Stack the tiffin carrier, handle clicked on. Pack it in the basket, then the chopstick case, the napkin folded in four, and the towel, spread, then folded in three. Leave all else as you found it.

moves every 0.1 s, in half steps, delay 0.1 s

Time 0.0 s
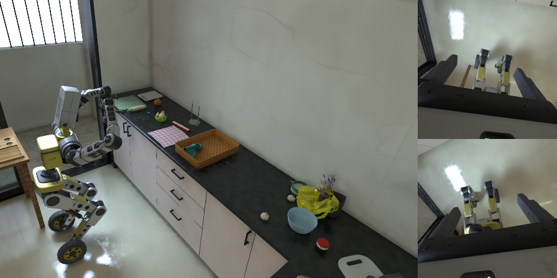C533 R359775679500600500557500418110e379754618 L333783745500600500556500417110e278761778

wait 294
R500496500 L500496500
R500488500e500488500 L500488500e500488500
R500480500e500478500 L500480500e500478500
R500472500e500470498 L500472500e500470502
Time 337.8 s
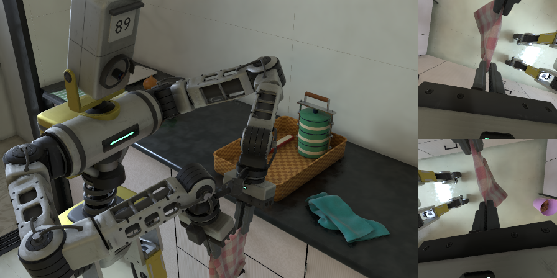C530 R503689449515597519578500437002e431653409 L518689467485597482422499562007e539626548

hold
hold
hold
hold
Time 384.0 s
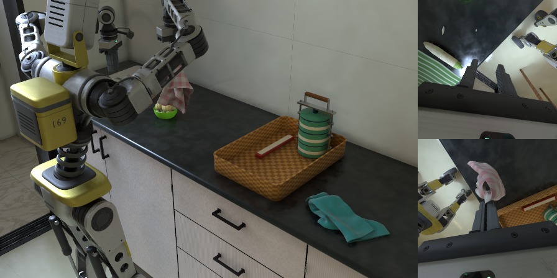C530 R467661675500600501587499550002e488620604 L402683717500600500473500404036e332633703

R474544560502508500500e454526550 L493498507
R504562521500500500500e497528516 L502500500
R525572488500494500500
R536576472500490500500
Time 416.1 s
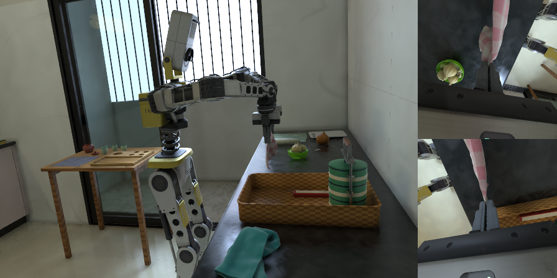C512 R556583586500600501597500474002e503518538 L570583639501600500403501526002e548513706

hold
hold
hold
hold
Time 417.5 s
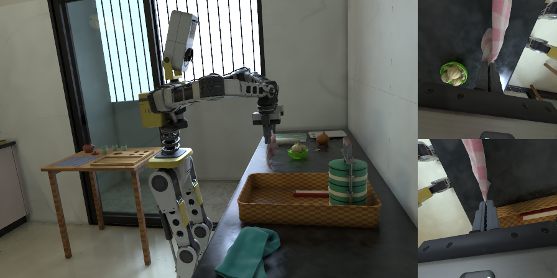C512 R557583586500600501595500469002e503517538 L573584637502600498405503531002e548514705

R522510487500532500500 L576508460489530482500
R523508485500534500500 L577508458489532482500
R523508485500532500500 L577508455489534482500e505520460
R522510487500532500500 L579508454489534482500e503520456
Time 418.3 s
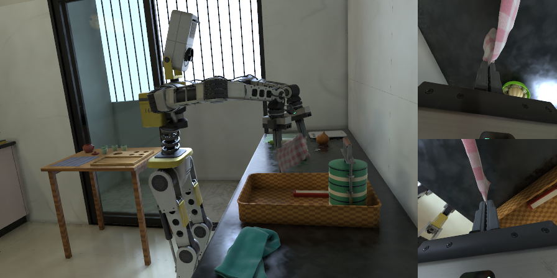C512 R566588581500600500568500427002e507520542 L607588618519596477435529570002e549527684

R481540526500510500500 L497546519512510508500
R473546535500504500500 L476550535517504511500
R469546537500502500500 L470546538517502511500
R468544538e506508508 L466546540514500512500
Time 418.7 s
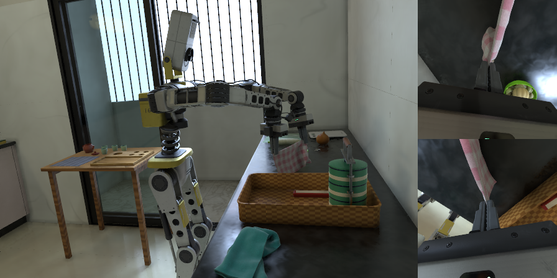C512 R561598587500600500564500423002e507524543 L604598624511598487437517575002e549531683

R466542540e506512508 L465544541512500510500
R465540541e506518508 L465542541512500510500
R465542541e509518511 L466540540511500509500
R468540538e510516513 L466540540509500508500e501506530
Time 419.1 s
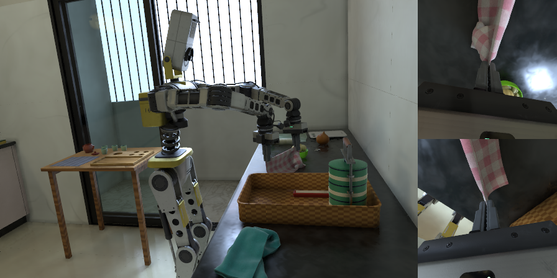C512 R555606595500600500564500423002e509527544 L597607631505600494436507576002e550533687

R468536538e508516515 L466536540508500509500e501504527
R470528535 L470528535
R474526530 L473526532503500503500
R474524530 L474524530503500503500
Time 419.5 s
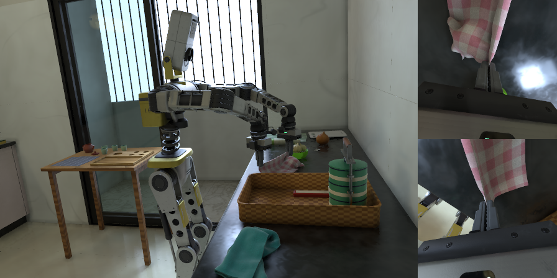C512 R548613603500600500564500423002e511530547 L591614640500600499435501576002e550535694

R475520529 L475522529
R474520530 L475520529
R474520530 L474520530
R475520529 L474520530
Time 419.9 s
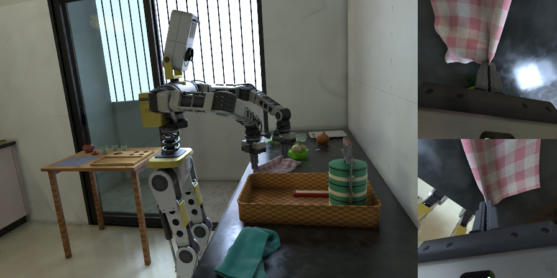C512 R543618610500600500564500423002e512533550 L585619646499600500435500576002e549536701

R478518526 L478518526
R487512515 L487510515
hold
hold
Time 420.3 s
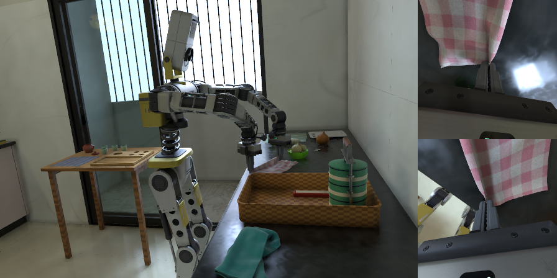C512 R539621614500600500564500423002e514536553 L581622651499600500435500576002e549536707

R498502499 L500500500
hold
R498502499500500500524 L500500500500500500524
hold
hold
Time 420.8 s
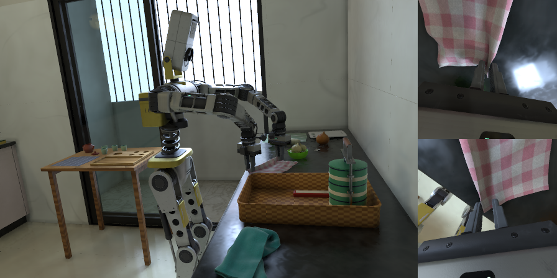C512 R539621614500600500564500424026e514536553 L581622651499600500435500576026e548536707

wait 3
R499498502 L499500502
R492496512 L492502509e500490506
R485490521 L486500517e497488519
R487474518e506478508 L486488517
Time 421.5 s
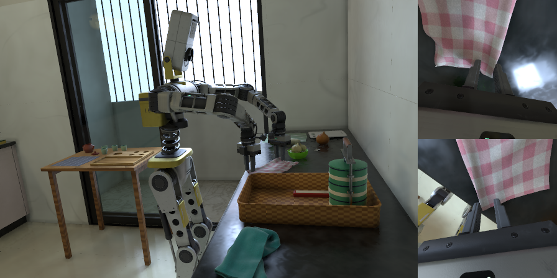C512 R538621615500600501564500423026e514536554 L581622651499600500435499576026e548536708

R494456508 L488476514
R500440500502500501500 L495464506
R505432494 L500456500
R508434491 L504444495
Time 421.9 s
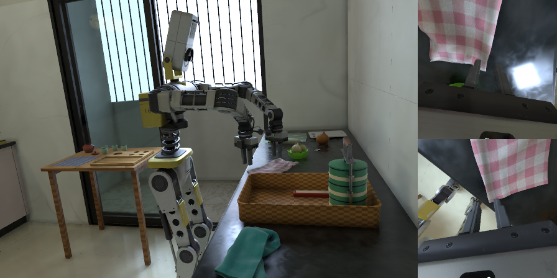C512 R536612618500600501564501424026e514530553 L578617654499600500435500576026e548532712

R506444492 L506438492
R504468495e495486493 L506444492e501468498
R501490498e498488499 L505458494
Re502494504 L503476497
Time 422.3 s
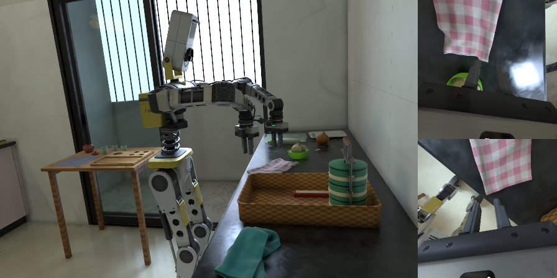C512 R537600616500600501564501423026e513524551 L579605653499600500435500576026e548526713

hold
hold
hold
R507502495501488498514 L489502488498488499514
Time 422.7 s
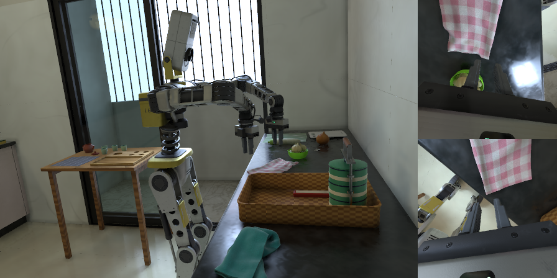C512 R537600616500600501564501424026e513523551 L580602653499600500435500576026e548525713

R512502489504474498500 L475504476496474499500
R517504483507458501500 L463504463494458500500
R522506480510446501500 L455506454492446501500
R525508477511438499500 L447506448489440501500
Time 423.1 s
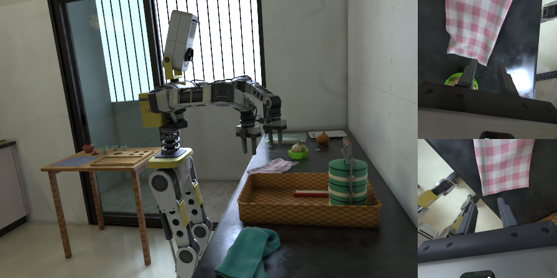C512 R540601614500600504577503437040e511524549 L575602648500600497422502563040e548525713

R526508475510434498500 L443506446489436501500e504500483
R526508475510434498500 L443506444489432501500e505494475
R525510474511434499500 L443508444489432501500e506500468
R525510474511432499500 L444508445489432501500
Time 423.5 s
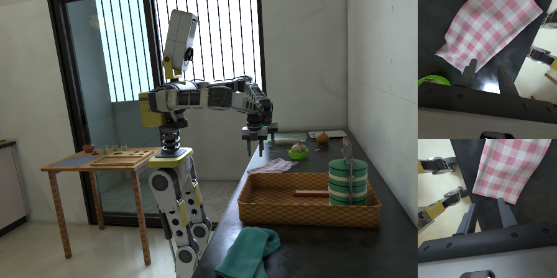C512 R545602609497599511598505480040e509528544 L563604636503599489402505520040e549525709

R526508472511432499500e498514499 L444506445489432501500
R526506472511434499500e498508499 L443506446489432501500
R525508474511434499500 L445508448489434501500
R522508477510438498500 L449508452489438501500
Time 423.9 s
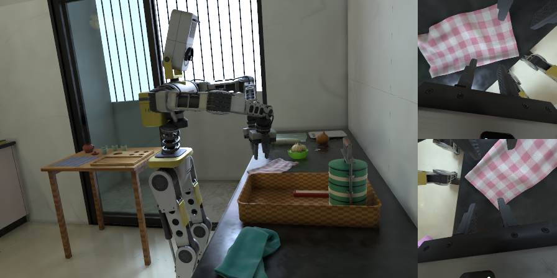C512 R552605602489598517593504536040e508533544 L549606623510598484407504464040e550528698

R521504478510444498500 L457502455490446499500
R514504483506458500500 L465504467494458500500
R509504489503474500500 L477502478496472502500
R505502497501486498500 L491502489497486500500
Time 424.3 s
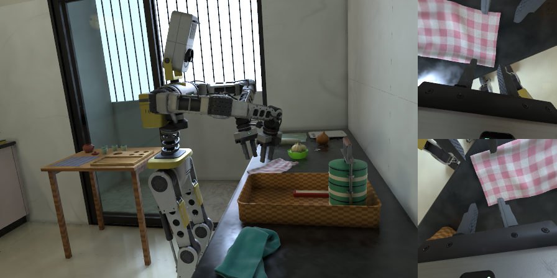C512 R555606598483597518576501565040e509535545 L541606615516597483424501435040e550530690

hold
R500500500
hold
R500504500500500500504 L500504500500500500504
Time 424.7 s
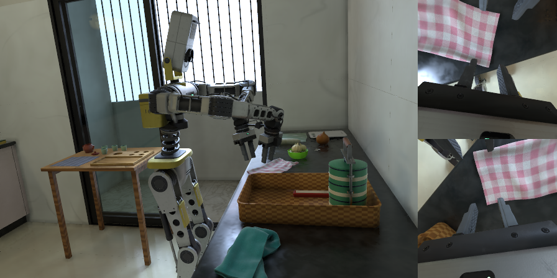C512 R556606597483597518571500570040e509535546 L540607614517597483428501430040e550531689

R499524502 L497522500
R497544503e502516510 L496542502499500502500
R496550502 L496548502
R499546502 L496546502
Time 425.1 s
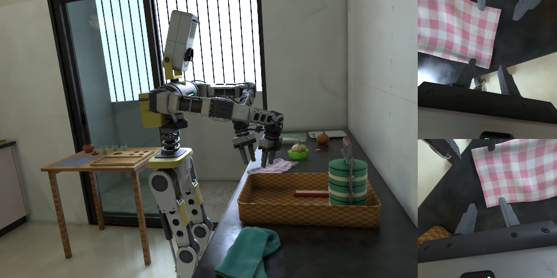C512 R556612598483597518571500570044e509537547 L539613614517597483428500430044e550534688

R499540502 L497540500
R500532500 L500532500
R500532500 L500530500
R500530500 L498528499
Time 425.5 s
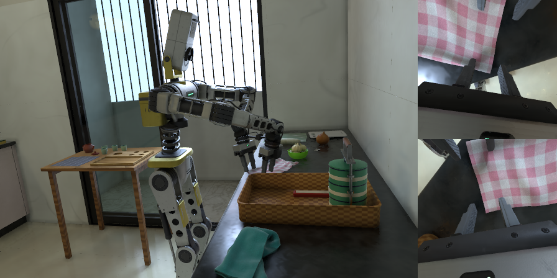C512 R555621598483597518571500570044e510542548 L539621614517597483428500430044e549539687

R500518500 L500518500
hold
hold
hold
R500502500500500500460 L499504502502500501460
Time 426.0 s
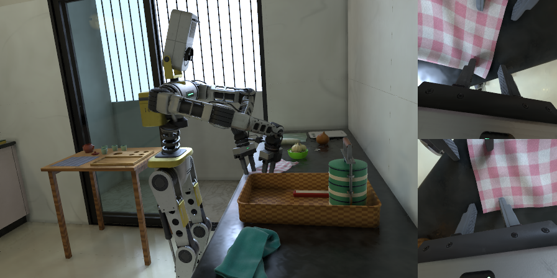C512 R555623598483597518571500570044e510544549 L539623614517597482428500430044e548541687

R500502500500500500460 L499504502502500501460
R500502500499500502460 L499504502499500502462
R498502499
hold
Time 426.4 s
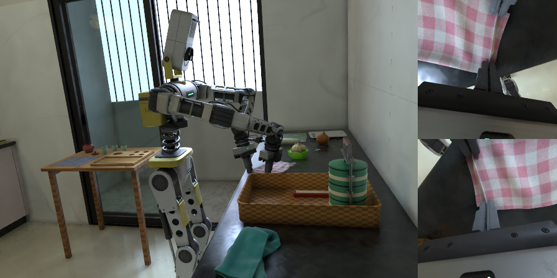C512 R555623598483597518571500570002e510544549 L539623614517597482428500430002e548541687

hold
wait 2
R502482501500496500500 L503484503502494501500e504482498
R505460504500492500500e505476497 L506464505502492501500e506472505
R508444506500498500500e505466497 L509446508500498500500
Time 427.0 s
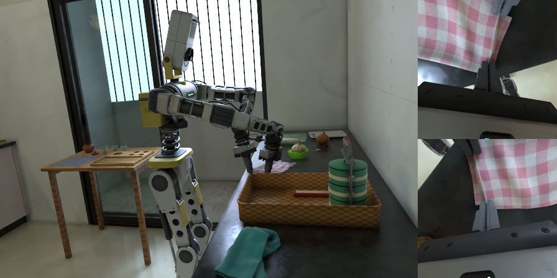C512 R556620598483597517569500572002e510542549 L539620614517597483431500428002e549538687

R508440509500506500500e504466495 L514440514500506500500
R512430510500516500500e502464494 L522430521500516500500
R514420512502522501500e501460493 L526422525500522500500
R512412513502524501500 L526416525500524500500
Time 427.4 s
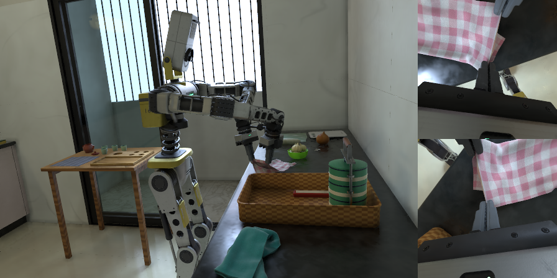C512 R558607600484597518575500566002e511536548 L543607618516597481425499434002e550531693

R510412513499524502500 L525414524502524501500
R508410509499528502500 L524410521500526500500
R504410508500530500500 L526408519500530500500e489448541
R502406507500530500500 L525406516500532500500
